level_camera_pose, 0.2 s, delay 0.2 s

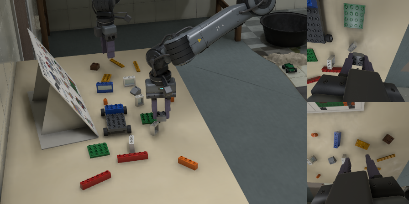R -200 798 1791, 0 100 0, -46 0 89, 45. L 3 842 1384, 0 100 0, 100 0 6, 30. Base. Camera 925, -1 50 87, 100 3 0
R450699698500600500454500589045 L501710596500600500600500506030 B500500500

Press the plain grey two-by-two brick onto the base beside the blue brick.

L482709612500600500599500510018
